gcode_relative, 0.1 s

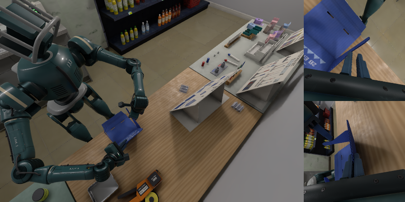R 525 -83 87, -13 82 -55, 78 -26 -57, 3. L 465 83 104, -38 5 -92, -25 96 15, 12. Base. Camera 792 -231 866, -29 49 -82, 87 50 -2

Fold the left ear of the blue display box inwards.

T1 G91 G1 X0.0 Y0.0 Z0.0 A0.0 B0.0 C0.0 S0.0
T2 G91 G1 X-8.2 Y-1.8 Z5.5 A2.6 B1.1 C-2.2 S40.0
